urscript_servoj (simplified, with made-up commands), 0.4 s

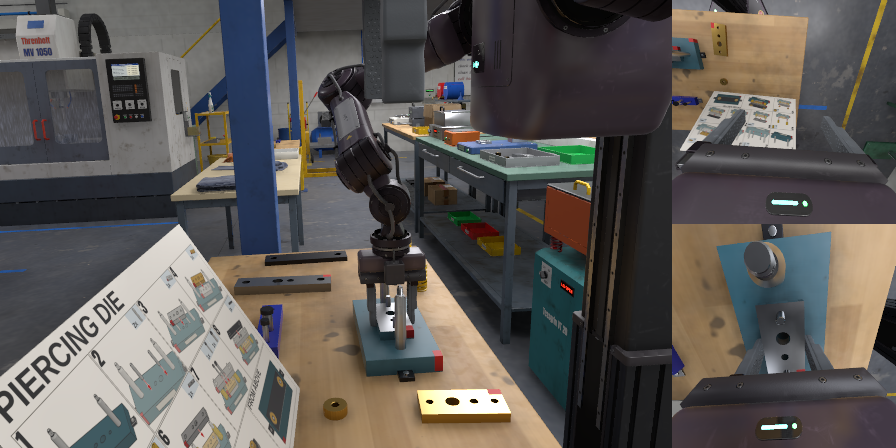R joints 65 32 -113 116 -64 -34 80, 260 -96 42, 0 0 -100, -100 1 0, 56. L joints 14 136 -7 122 -71 43 119, 338 408 436, 0 -1 -100, 3 100 -1, 110. Torso joints 922. Base. Camera 388 734 431, -4 -97 -25, -100 5 -4
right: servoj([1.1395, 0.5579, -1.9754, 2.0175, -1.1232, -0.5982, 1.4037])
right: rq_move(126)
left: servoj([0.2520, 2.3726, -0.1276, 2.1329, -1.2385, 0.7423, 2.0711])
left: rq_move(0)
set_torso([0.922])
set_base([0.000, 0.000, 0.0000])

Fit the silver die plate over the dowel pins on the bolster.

right: servoj([1.1367, 0.5581, -1.9752, 2.0140, -1.1220, -0.5980, 1.4088])
right: rq_move(97)
left: servoj([0.2556, 2.3735, -0.1287, 2.1341, -1.2397, 0.7434, 2.0703])
set_base([0.000, 0.000, -0.0001])
